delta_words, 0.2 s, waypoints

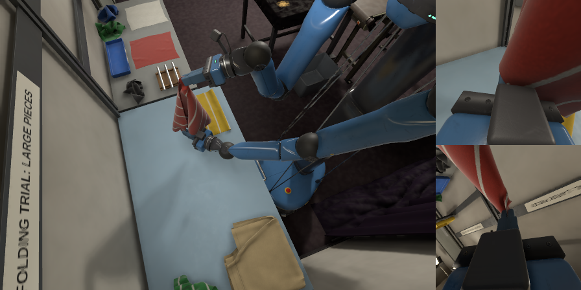R -116 501 448, -94 34 -4, -7 -30 -95, 3. L -180 840 441, -85 17 49, 50 1 87, 3. Base. Camera 1826, -4 91 41, 100 4 0

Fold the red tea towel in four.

R left 3 down 2 near 9 tipaway 1 close 1 L left 2 down 2 near 7 tipaway 0 close 3 B498498497
